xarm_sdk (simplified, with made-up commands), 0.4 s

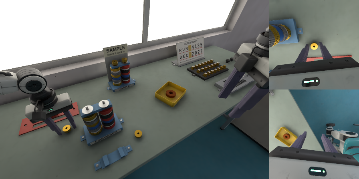R 377 -320 1052, 0 0 -100, -98 21 0, 69. L 445 266 867, 0 0 -100, -46 89 -1, 49. Base. Head -4 41. Camera 154 -6 1328, 75 -6 -66, -8 -100 0
right.set_servo_cartesian([376.8, -320.3, 1052.0, -180.0, 0.0, -102.3])
right.set_gripper_position(461)
left.set_servo_cartesian([445.4, 266.2, 867.1, -179.7, 0.1, -152.6])
left.set_gripper_position(322)
base.move(0.0, 0.0, 0.0)
head.move(-4.4, 41.4)

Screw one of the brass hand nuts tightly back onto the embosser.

right.set_servo_cartesian([376.8, -320.3, 1052.1, -180.0, 0.0, -102.3])
left.set_gripper_position(136)
base.move(0.2, 0.0, 0.0)
